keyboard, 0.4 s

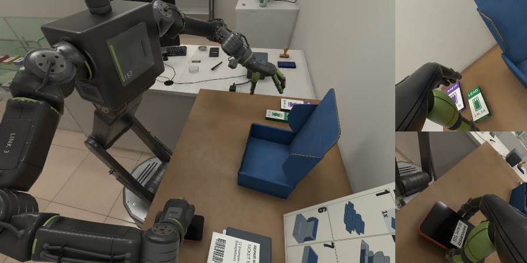R -92 576 196, 0 100 2, 10 -2 99, 64, tips 15 6 125, 24 85 125, 6 85 125, -10 41 56, -22 41 51. L 246 457 651, 24 97 -8, -92 25 31, 94, tips 15 8 124, 21 -101 126, 4 -101 125, -12 -102 122, -28 -101 104. Base. Camera 609, -4 72 69, 100 6 0

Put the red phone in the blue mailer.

R> d10 r34 w10 e6 x15 ring 0 2 -1 L> d7 f3 w2 k1 q5 j1
